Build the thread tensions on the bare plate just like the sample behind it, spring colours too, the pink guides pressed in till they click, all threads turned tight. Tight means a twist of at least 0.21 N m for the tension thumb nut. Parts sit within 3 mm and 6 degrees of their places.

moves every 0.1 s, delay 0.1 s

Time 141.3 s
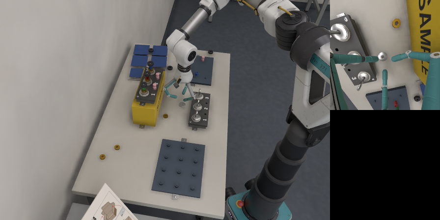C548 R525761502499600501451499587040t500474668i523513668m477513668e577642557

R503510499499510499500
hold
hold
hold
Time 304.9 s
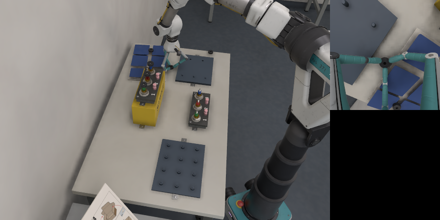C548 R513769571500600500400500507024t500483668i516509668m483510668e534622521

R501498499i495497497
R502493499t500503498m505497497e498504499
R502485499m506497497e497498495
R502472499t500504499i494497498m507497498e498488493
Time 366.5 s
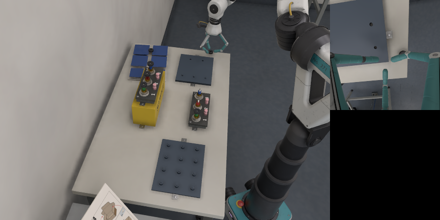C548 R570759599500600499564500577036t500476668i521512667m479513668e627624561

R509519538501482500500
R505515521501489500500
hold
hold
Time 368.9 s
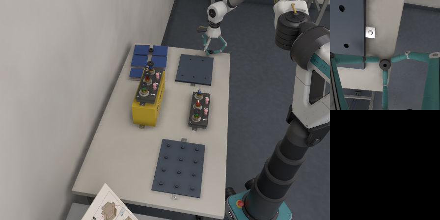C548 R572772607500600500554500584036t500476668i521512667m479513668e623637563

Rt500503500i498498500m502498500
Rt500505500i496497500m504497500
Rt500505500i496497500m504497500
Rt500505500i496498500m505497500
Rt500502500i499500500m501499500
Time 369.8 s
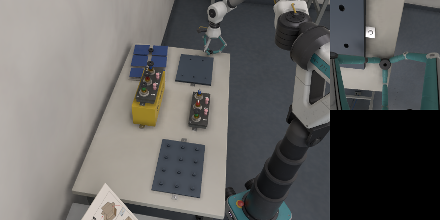C548 R572772607500600500554500584024t500482667i516510667m484509667e623637563

R500490497
R499483494500497500500
R496476482500488500500e509488498
R492473466500478500500
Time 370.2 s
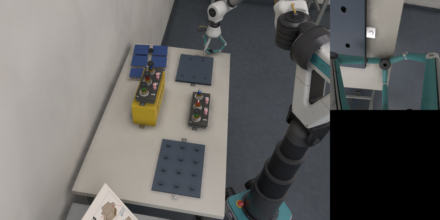C548 R571768606500600500551500586024t500482667i516509667m484509667e625635563

R488473449500467500500
R485475437500458500500
R484478430500453500500
R483480427500451500500e502483497
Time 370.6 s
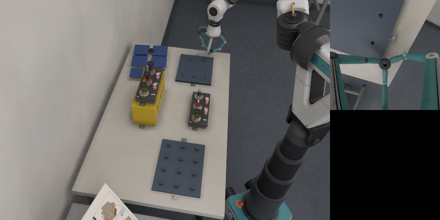C548 R568761591500600500519500598024t500482667i516509667m484509667e628626562

R483481426499451500500e498488498
R482481426499451500500e495492499
R482482426499451499500e490494501
R483483426500450499500e485495501
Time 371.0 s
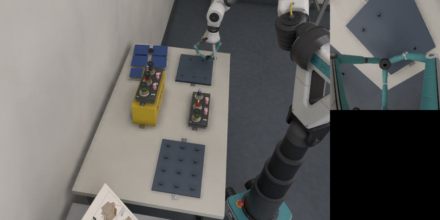C548 R562755566500600500460500592024t500482667i516509667m484509667e628621561

R483485426500450499500e482499503
R483486425500450500500
R482487425499450500500
R482488425499450500500
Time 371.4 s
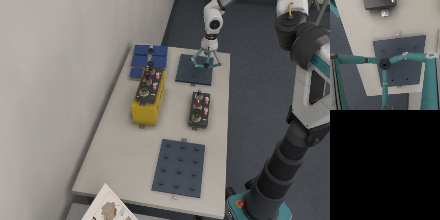C548 R556750543500600501418499557024t500482667i516509667m484509667e622620561

R482490425499450499500e463513505
R483491424499450499500e458518504
R483491424500450499500i494495496m507496497e452521503
R483492425500450500500e447524500
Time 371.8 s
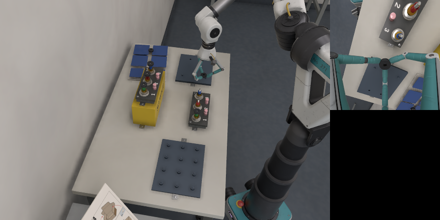C548 R551748522500600500401500512024t500482667i516509667m484509667e609624563

R483493425500450500500e442528497
R484495428500452500500
R487502440500460500500
R491508455500470500500
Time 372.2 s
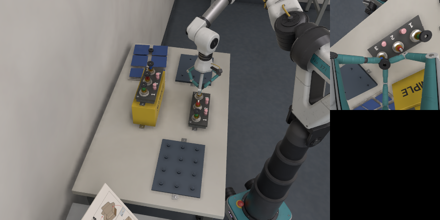C548 R545746497500600500411500454023t500481667i515509666m485510667e590633561

R495509474500482500500
hold
hold
hold
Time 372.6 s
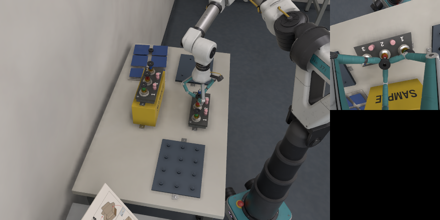C548 R543749490501600500420501440023t500481667i515509666m485510667e582637559

hold
Ri495495497m505494497
hold
R503499500
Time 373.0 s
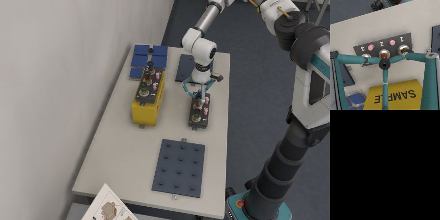C548 R543749490500600500420500440024t500481667i515509666m485509667e582637559

hold
hold
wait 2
R501504500
R501509500
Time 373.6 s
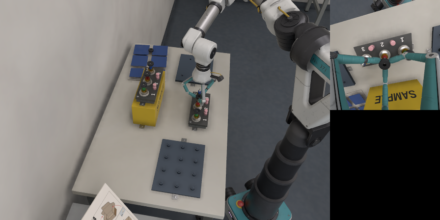C548 R543749490500600500420500440024t500481667i515509666m485509667e583637559

R501512500
R501512499500504501500
R501508499500523501500
R502504499500545500500
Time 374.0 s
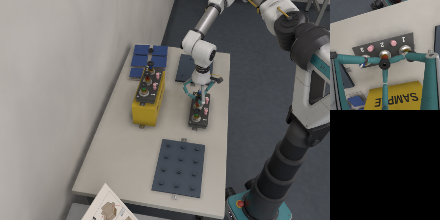C548 R543753491500600500417500445024t500481667i516508666m485509667e581638559

R501501500500563500500
R501501499500571500500m504494498
R501501499500574500500
R502500499500575500500
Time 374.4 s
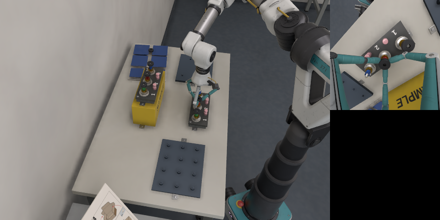C548 R543753491500600500401500512023t500481667i516508666m485509666e581638559

R502500499500575500500
R502500499500576500500e504501502
R501501498500576500500
R501501498500576500500
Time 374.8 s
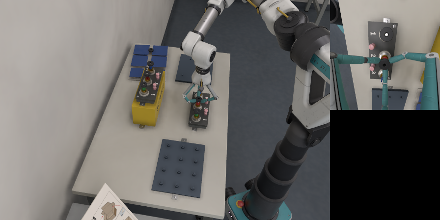C548 R543753491500600500433500575023t500481667i516508666m485509667e581639559

R501500498500575501500
R501500498500575501500i496495498m504494497
R501500498500575500500
R501500498500576500500
